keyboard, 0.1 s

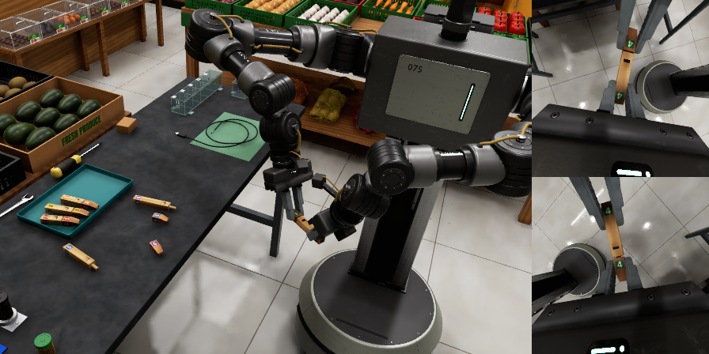R 122 724 854, 24 91 -33, -81 0 -59, 18. L 168 727 791, -30 86 41, 80 0 60, 17. Camera 843, 4 59 81, 100 -7 0

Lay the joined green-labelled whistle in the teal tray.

R> x18 L> w1 z23
